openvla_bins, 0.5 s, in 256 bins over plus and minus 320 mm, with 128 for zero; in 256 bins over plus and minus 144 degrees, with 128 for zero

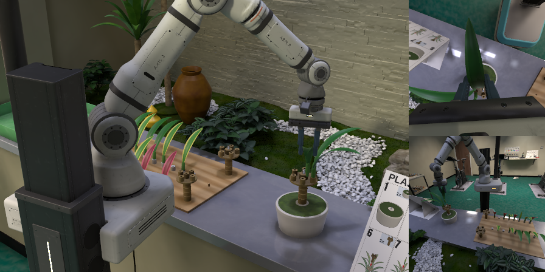R 286 40 1597, -1 95 31, -97 -9 24, 28. Base. Camera 999, -2 -91 -41

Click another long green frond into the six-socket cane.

126 129 130 128 128 128 0 128 128 128
